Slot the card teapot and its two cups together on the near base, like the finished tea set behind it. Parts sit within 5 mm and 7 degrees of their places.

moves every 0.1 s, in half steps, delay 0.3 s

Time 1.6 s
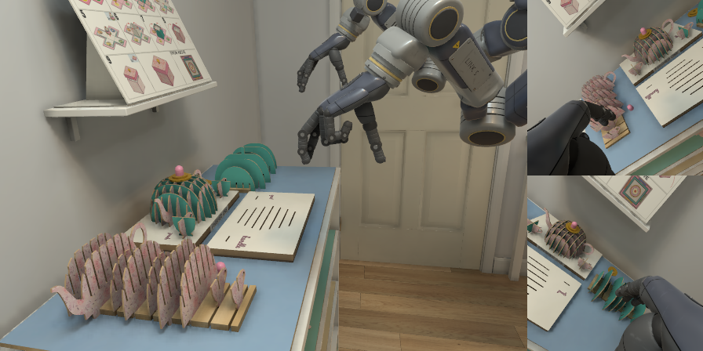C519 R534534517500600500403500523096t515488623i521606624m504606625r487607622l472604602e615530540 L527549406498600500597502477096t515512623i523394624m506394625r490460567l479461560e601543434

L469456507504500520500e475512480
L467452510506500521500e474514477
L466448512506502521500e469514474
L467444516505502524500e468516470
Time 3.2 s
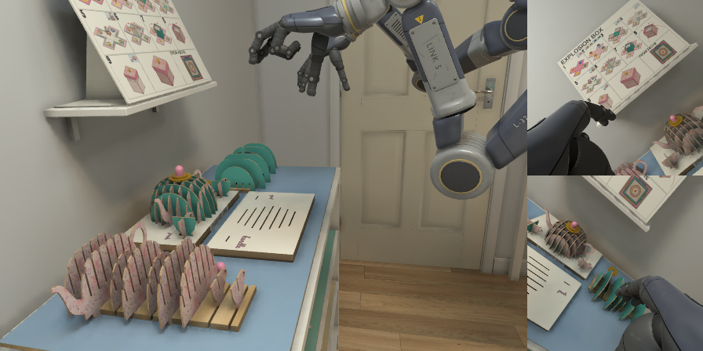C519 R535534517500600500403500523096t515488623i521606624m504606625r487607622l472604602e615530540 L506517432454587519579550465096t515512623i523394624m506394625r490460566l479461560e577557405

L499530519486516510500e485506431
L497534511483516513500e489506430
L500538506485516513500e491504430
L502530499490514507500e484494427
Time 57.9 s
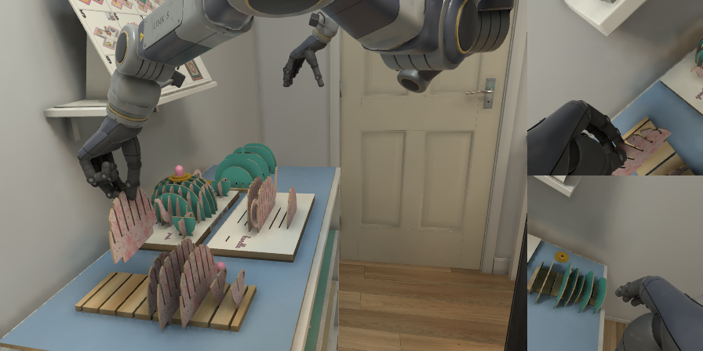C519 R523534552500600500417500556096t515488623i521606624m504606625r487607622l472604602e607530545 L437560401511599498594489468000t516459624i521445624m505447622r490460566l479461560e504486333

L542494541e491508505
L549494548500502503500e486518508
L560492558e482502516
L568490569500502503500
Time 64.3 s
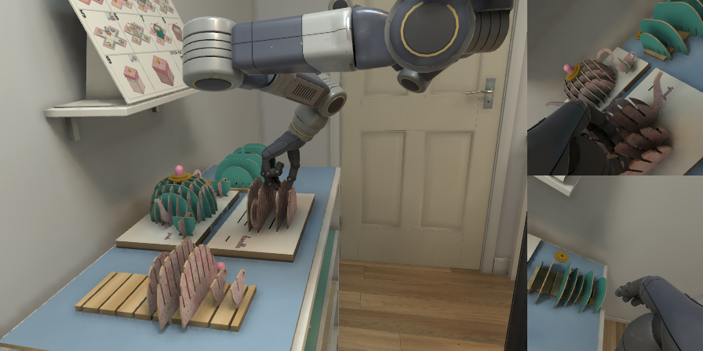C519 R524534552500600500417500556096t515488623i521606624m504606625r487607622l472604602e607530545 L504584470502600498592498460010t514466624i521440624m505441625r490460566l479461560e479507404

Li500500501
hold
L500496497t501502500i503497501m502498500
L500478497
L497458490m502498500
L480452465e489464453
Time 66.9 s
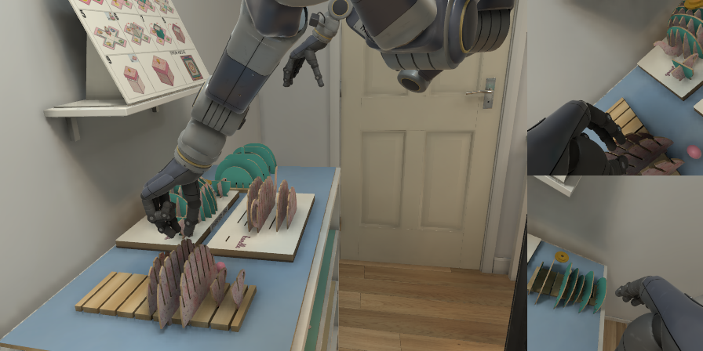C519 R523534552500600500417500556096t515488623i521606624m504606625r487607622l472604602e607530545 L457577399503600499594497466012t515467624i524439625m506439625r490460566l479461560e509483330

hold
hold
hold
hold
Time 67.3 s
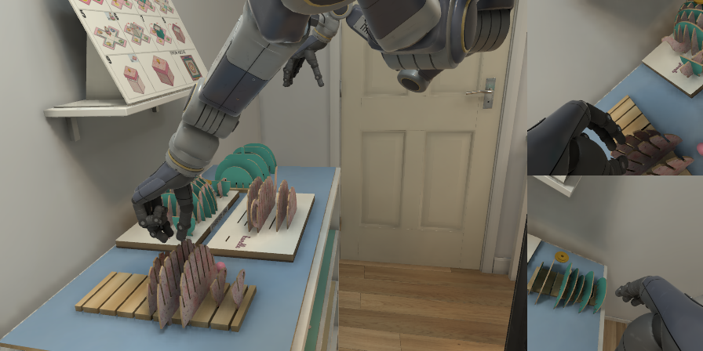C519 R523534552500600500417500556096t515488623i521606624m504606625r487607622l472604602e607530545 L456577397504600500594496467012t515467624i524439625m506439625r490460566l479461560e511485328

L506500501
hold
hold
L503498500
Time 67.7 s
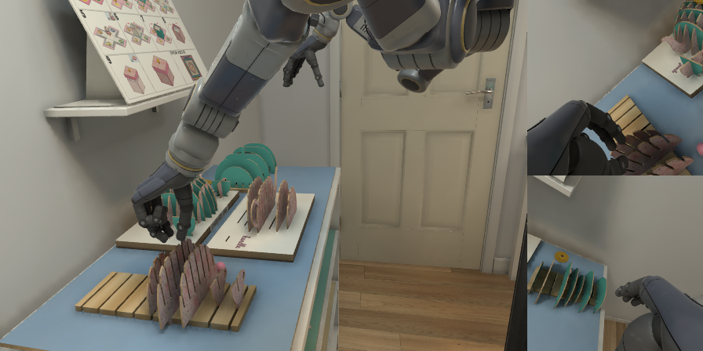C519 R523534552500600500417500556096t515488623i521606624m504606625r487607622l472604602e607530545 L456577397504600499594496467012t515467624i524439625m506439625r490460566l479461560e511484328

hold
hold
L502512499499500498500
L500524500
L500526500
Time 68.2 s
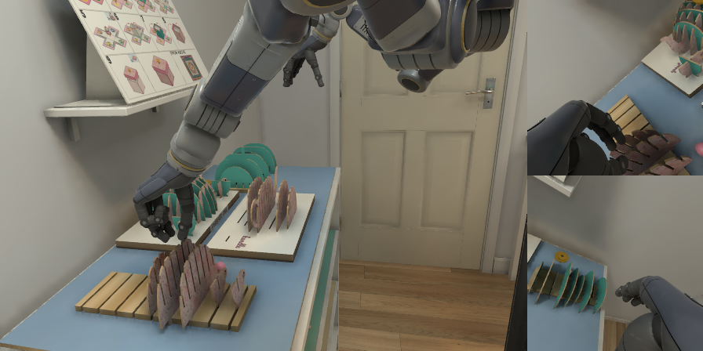C519 R523534552500600500417500556096t515488623i521606624m504606625r487607622l472604602e607530545 L456577397504600499594496467012t515467624i524439625m506439625r490460566l479461560e511485328

L502522499
L504520499
L504518499500500500500
L504510499
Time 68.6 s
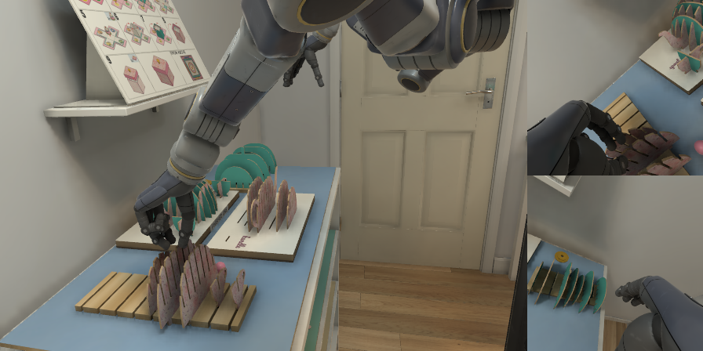C519 R523534552500600500417500556096t515488623i521606624m504606625r487607622l472604602e607530545 L456581397505600499594495467012t515467624i524439625m506439625r490460566l479461560e509489328

L503502500
hold
hold
Lt500494500i498505499m499506498
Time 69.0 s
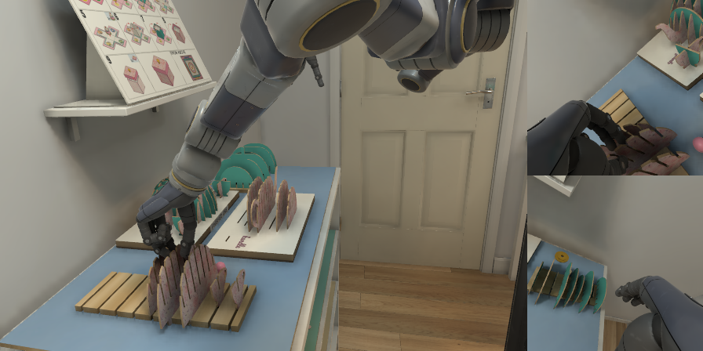C519 R523534552500600500417500556096t515488623i521606624m504606625r487607622l472604602e607530545 L456585397505600499594495467012t515467624i524439625m506439625r490460566l479461560e509493327

hold
Lt501493500i498505499m499506498
Lt501492498i498505498m499505497
Lt501492498i499505498m499505498
Lt502488496i499506498m500505497
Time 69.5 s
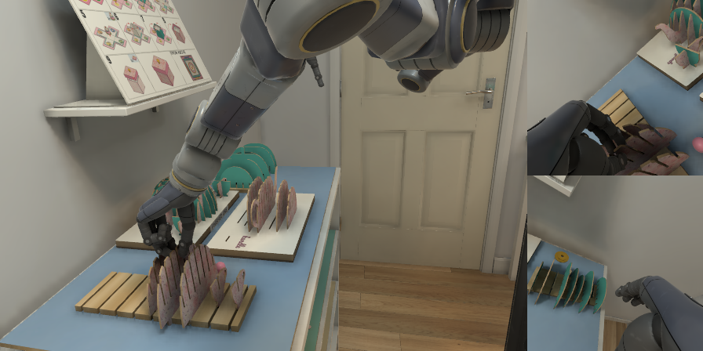C519 R523534552500600500417500556096t515488623i521606624m504606625r487607622l472604602e607530545 L456585397505600499594495467003t515462624i522443624m505444623r490460566l479461560e509493327

Lt502487495i499506498m500505497
Lt502486495m500506497
Lt502485494
hold
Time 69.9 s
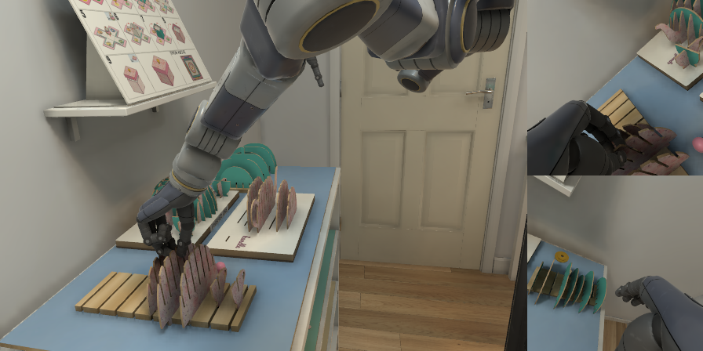C519 R523534552500600500417500556096t515488623i521606624m504606625r487607622l472604602e607530545 L456585397505600499594495467000t516459624i521445624m504447622r490460566l479461560e509493327

Li500506498m501506497
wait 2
Le504510495
Le508526491
L502498499e513538487
L502486499e510518493
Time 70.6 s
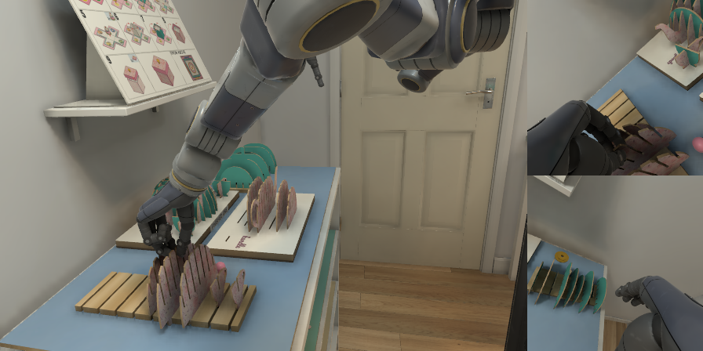C519 R523534552500600500417500556096t515488623i521606624m504606625r487607622l472604602e607530545 L456585397505600499594495467000t515459624i521445624m504446622r490460566l479461560e509493327

L502468499
L502444499
L502424499
L503414500
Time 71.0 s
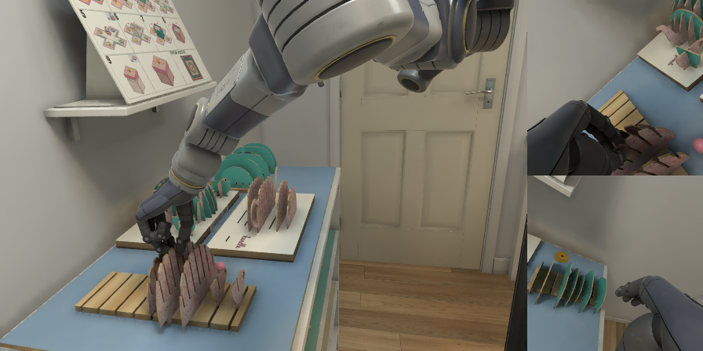C519 R523534552500600500417500556096t515488623i521606624m504606625r487607622l472604602e607530545 L456583397505600499594495467000t515459624i521445624m504446622r490460566l479461560e511498325

L503414500e522456499
L503426500e521488491
L503446500e516508488
L502470499e505510496
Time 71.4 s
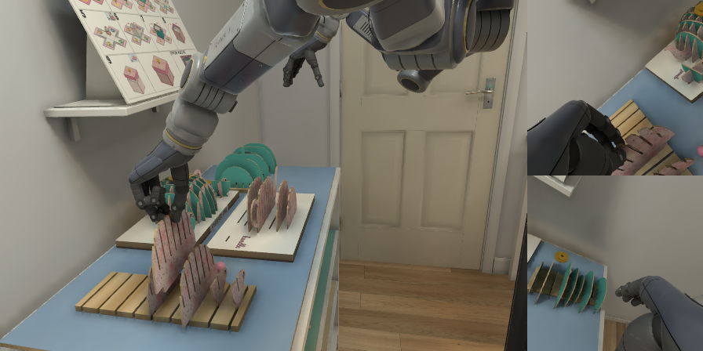C519 R523534552500600500417500556096t515488623i521606624m504606625r487607622l472604602e607530545 L456566397505600499594495467000t516458624i521444624m504447622r490460566l479461560e514486325

hold
hold
hold
L513496517
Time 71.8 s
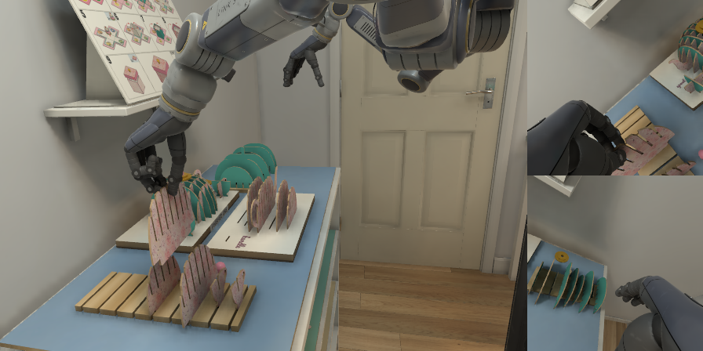C519 R523534552500600500417500556096t515488623i521606624m504606625r487607622l472604602e607530545 L456557397505600499594495467000t516458624i521444624m504447622r490460566l479461560e518485323

L524494537
L533492553501502502500
L539492564e458494527
L548490579501502502500e442510537
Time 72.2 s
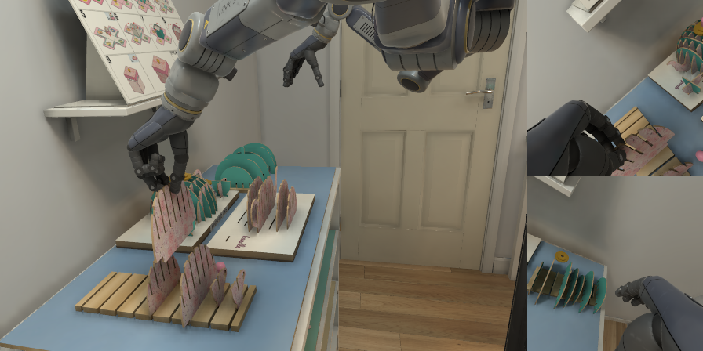C519 R523534552500600500417500556096t515488623i521606624m504606625r487607622l472604602e607530545 L458556400505600499594495467000t516458624i521444624m504447622r490460566l479461560e518485324

L554490590501502502500e427530549
L558490594503502500500e420520564
L558488594501504502500e419506582
L558488594501504502500e419524595
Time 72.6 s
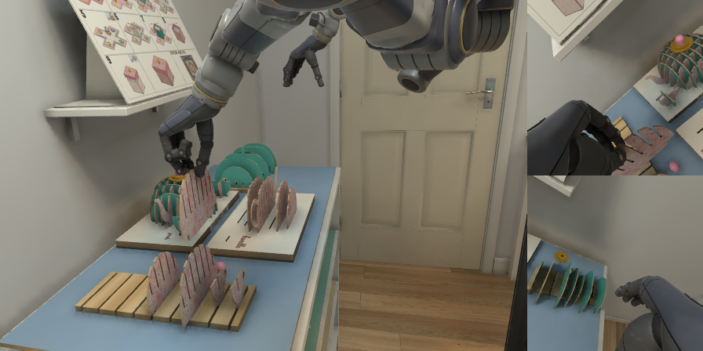C519 R523534552500600500417500556096t515488623i521606624m504606625r487607622l472604602e607530545 L466555415504600500594496466000t516458624i521444624m504447622r490460566l479461560e509485329

L558490594e423528607
L558490594501502502500e433510620
L558490594501502502500e446496627
L558496594501502502500e461498636
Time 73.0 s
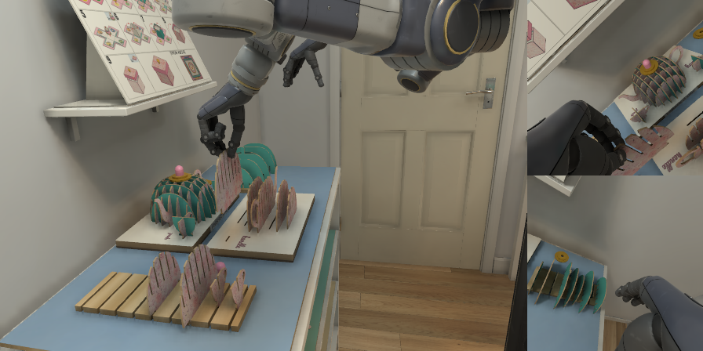C519 R523534552500600500417500556096t515488623i521606624m504606625r487607622l472604602e607530545 L479552437503600501593498464000t516458624i521444624m504447622r490460566l479461560e491490346

L558508592501504502500e473506629
L553532585503504500500e486520619
L545554571503502500500e495534605
L530568545e500540576
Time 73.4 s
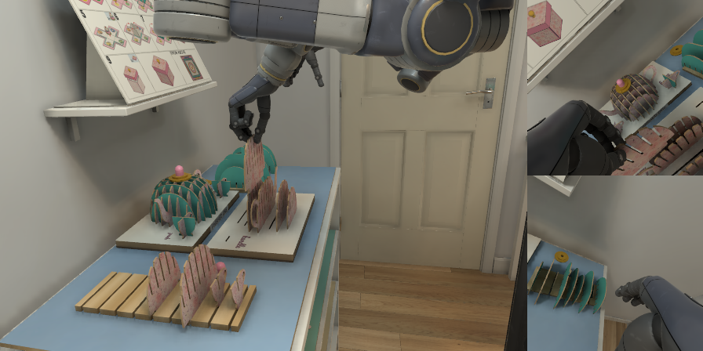C519 R523534552500600500417500556096t515488623i521606624m504606625r487607622l472604602e607530545 L490551458502600501593499463000t516458624i521444624m504447622r490460566l479461560e479491374

L516574521e501542540
L505568504e502540519
Re496502501 L503558498e502536509
L500548497e502528506
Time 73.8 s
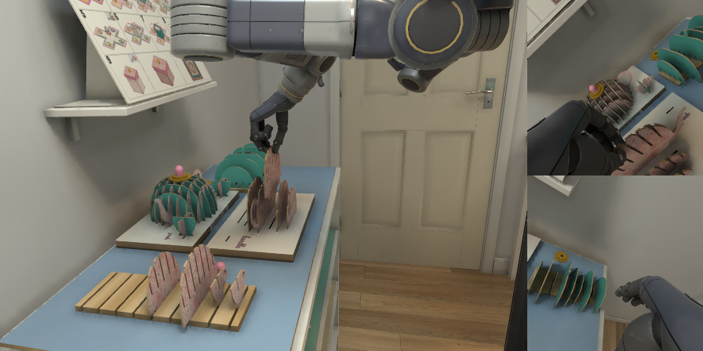C519 R524534552500600500417500556096t515488623i521606624m504606625r487607622l472604602e607530545 L499564471501600502592500461000t516458624i521444624m504447622r490460566l479461560e477497396

L500542497
L500524497501500502500
hold
hold
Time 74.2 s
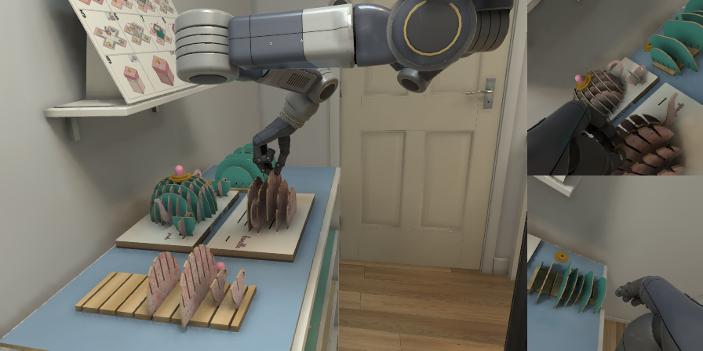C519 R523534552500600500417500556096t515488623i521606624m504606625r487607622l472604602e607530545 L499577472501600502592500461000t516458624i521444624m504447622r490460566l479461560e478504399

hold
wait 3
L499498496
hold
hold
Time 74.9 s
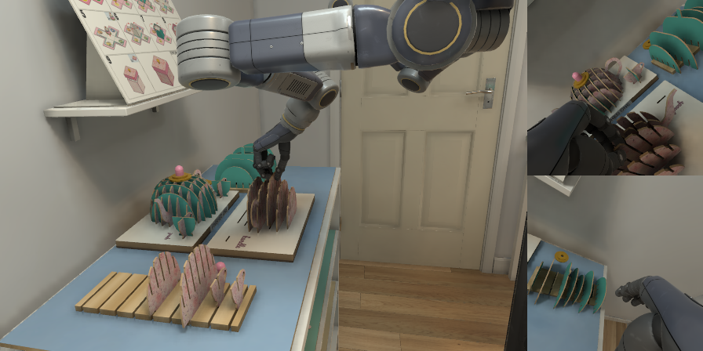C519 R524534552500600500417500556096t515488623i521606624m504606625r487607622l472604602e607530545 L499579472501600503592500461000t516458624i521444624m504447622r490460566l479461560e478507399

hold
L500504500
L500508500
L502508499
L502508499
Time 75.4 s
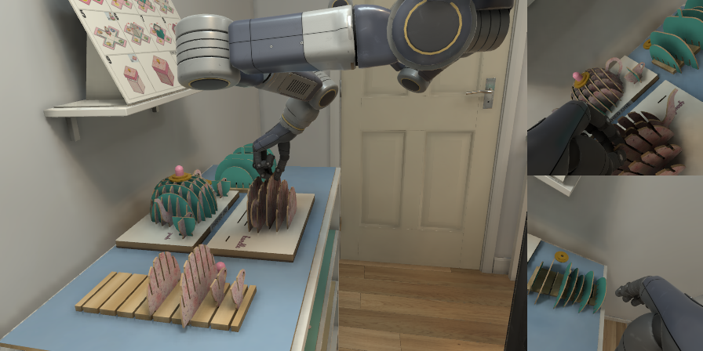C519 R524534552500600500417500556096t515488623i521606624m504606625r487607622l472604602e607530545 L499579471501600503592500461000t516458624i521444624m504447622r490460566l479461560e478506399

L500506497
hold
hold
hold
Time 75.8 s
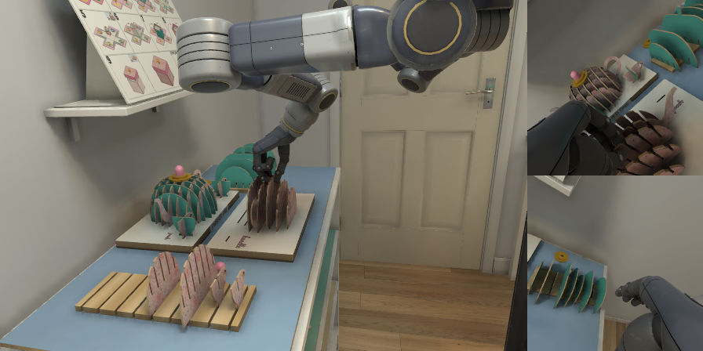C519 R524534552500600500417500556096t515488623i521606624m504606625r487607622l472604602e607530545 L498581472501600503592500461000t516458624i521444624m504447622r490460566l479461560e478508399

L502500499
hold
L502502499
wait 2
Lt499507501i500498500m500498502
Lt499505500i500497500m500497502
Lt500505500m500496502
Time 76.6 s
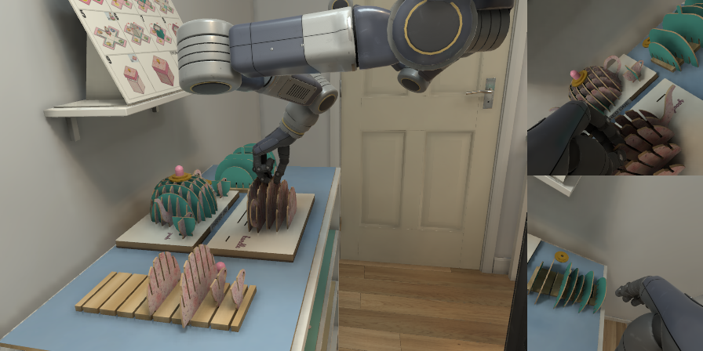C519 R524534552500600500417500556096t515488623i521606624m504606625r487607622l472604602e607530545 L498581472501600503592500461000t516458624i521444624m504447622r490460566l479461560e478508399

Lt500505500i500499500m499495502
Lt499502500i500501500
L502500496t499500500m499499501
Lm500501500
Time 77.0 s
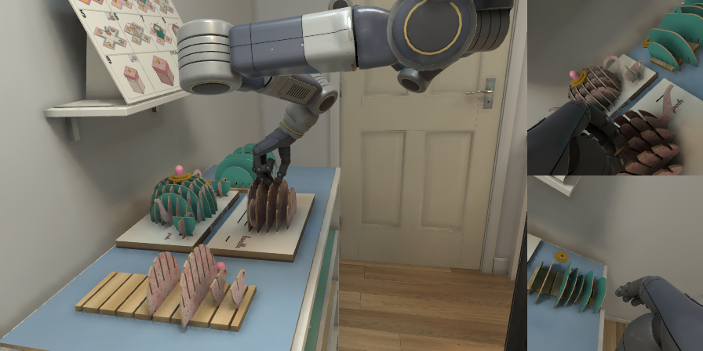C519 R524534552500600500417500556096t515488623i521606624m504606625r487607622l472604602e607530545 L498581472501600503592500461006t515464624i521442624m504444624r490460566l479461560e478508399

Lm500504499
Lt500499500m500504499
Lm501504498
hold
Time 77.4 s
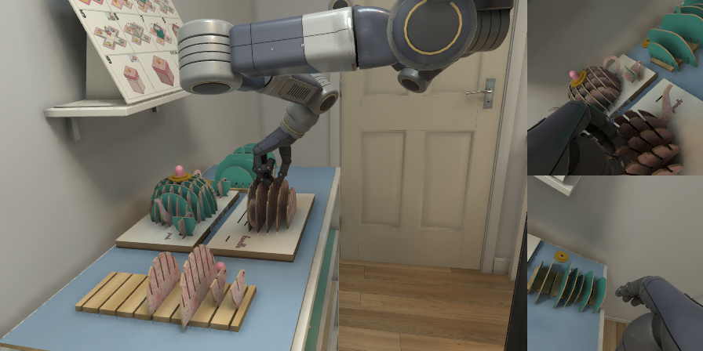C519 R524534552500600500417500556096t515488623i521606624m504606625r487607622l472604602e607530545 L499581472501600503592501461007t514465624i521443624m503443625r490460566l479461560e478508399

Lm501500499
Lm500497501
Lm499495502
L499488496t501503500i503497501m502491503
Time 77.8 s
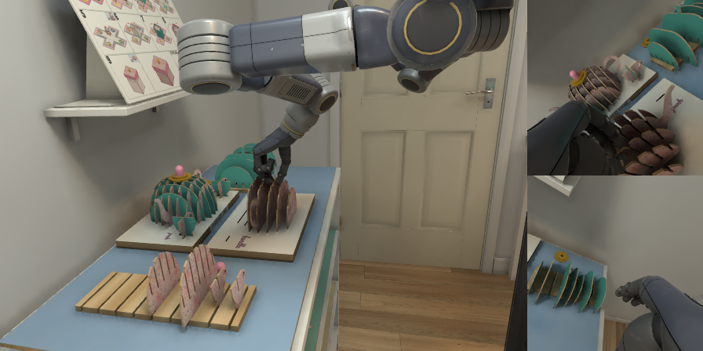C519 R524534552500600500417500556096t515488623i521606624m504606625r487607622l472604602e607530545 L499581472501600503592500461004t514464624i521443624m504448622r490460566l479461560e478508399

L495468491m502491503e498476491
L484460472m502495502
L466466446499500498500m501500500
L450480425499498498500e499472400
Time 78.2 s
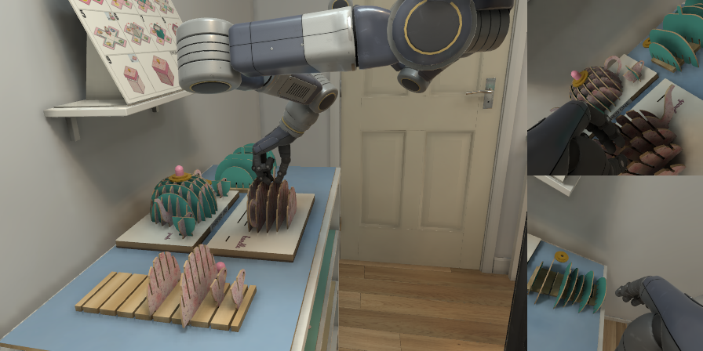C519 R524534552500600500417500556096t515488623i521606624m504606625r487607622l472604602e607530545 L498579471501600503592500461010t515466624i522441625m505441625r490460566l479461560e478508399

L443496416e507474391
L442508411499498498500e517476391
L443510413e527480394
L441510414497498500500e533482399
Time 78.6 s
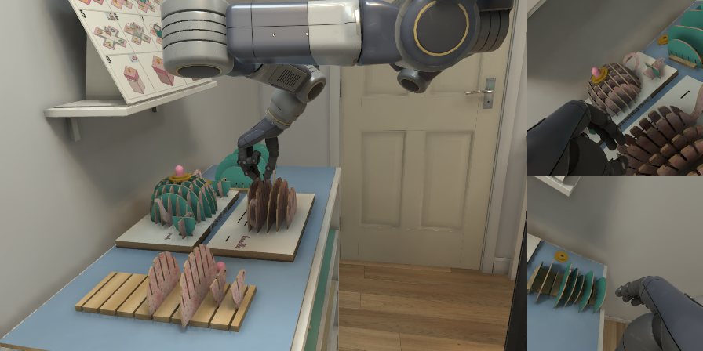C519 R524534552500600500417500556096t515488623i521606624m504606625r487607622l472604602e607530545 L490574459501600502593500462013t515467624i524440625m507439625r490460566l479461560e477501384

L441510414e539478407
L441510414499498498500e545478417
L443510416e547474426
L441510414499498498500e546476439
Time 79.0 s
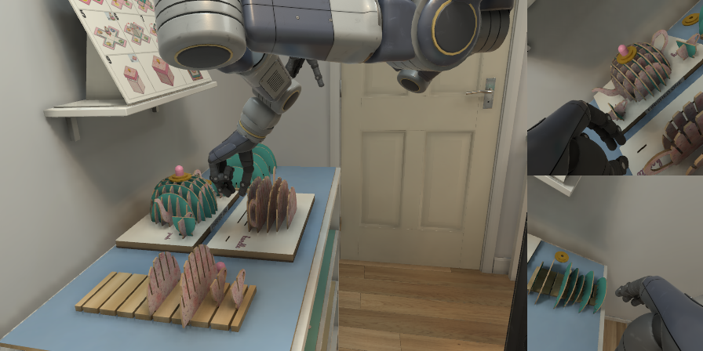C519 R523534552500600500417500556096t515488623i521606624m504606625r487607622l472604602e607531545 L476576440502600501593498463013t515467624i524440625m507439625r490460566l479461560e482496361

L441510414499496498500e544474449
L445510419e539478460
L450508425498498501500e530478474
L458506436
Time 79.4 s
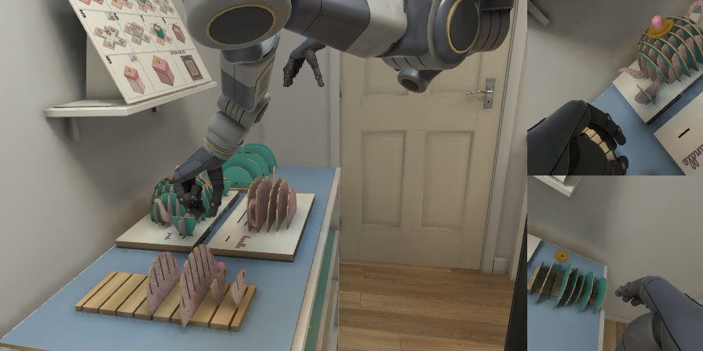C519 R523534552500600500417500556096t515488623i521606624m504606625r487607622l472604602e607530545 L463579421504600500594497465013t515467624i524440625m507439625r490460566l479461560e493490343

L465504448500498500500
L471504456499498498500
L476504463
L485502474
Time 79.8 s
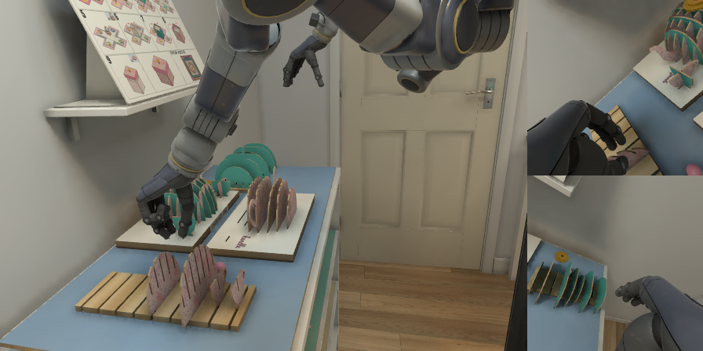C519 R523534552500600500417500556096t515488623i521606624m504606625r487607622l472604602e607530545 L453580406504600499594496466013t515467624i524440625m507439625r490460566l479461560e500485336

L493500488
hold
hold
hold
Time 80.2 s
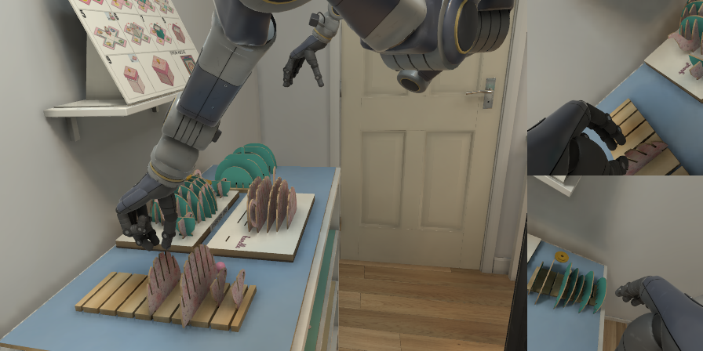C519 R523534552500600500417500556096t515488623i521606624m504606625r487607622l472604602e607530545 L448581399505600499594495467013t515467624i524440625m507439625r490460566l479461560e503483335

hold
hold
L507500502
hold
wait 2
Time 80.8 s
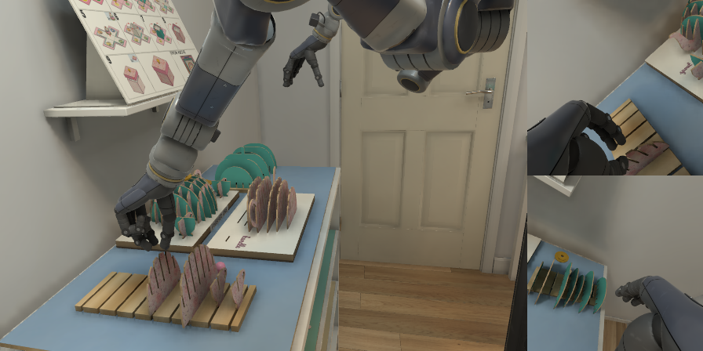C519 R523534552500600500417500556096t515488623i521606624m504606625r487607622l472604602e607530545 L448581399504600499594495467013t515467624i524440625m507439625r490460566l479461560e503483335

L500510500
L497522500499498498500e485516509
L499526498
L502524499
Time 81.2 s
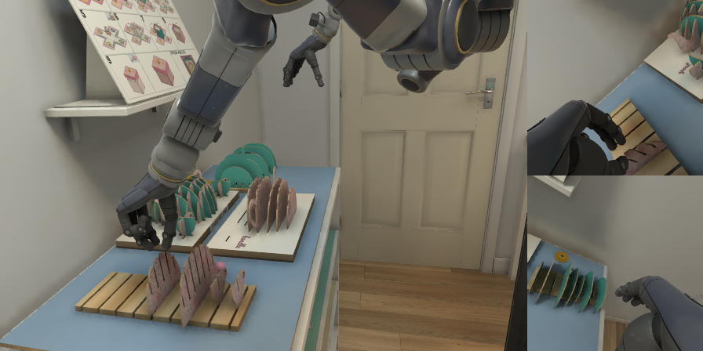C519 R523534552500600500417500556096t515488623i521606624m504606625r487607622l472604602e607530545 L448582399504600499594495467013t515467624i524440625m507439625r490460566l479461560e503483335

L503520498
L504518499
L504510499
hold
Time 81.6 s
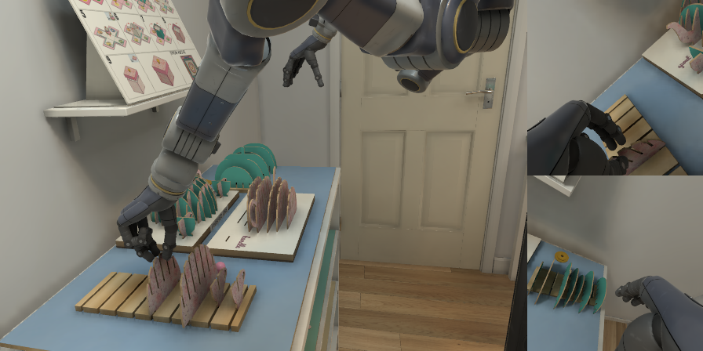C519 R523534552500600500417500556096t515488623i521606624m504606625r487607622l472604602e607530545 L447587399505600498594494468013t515467624i524440625m507439625r490460566l479461560e501488335

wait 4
L502498499
hold
hold
L502498499t500495500i498505498m499506497
hold
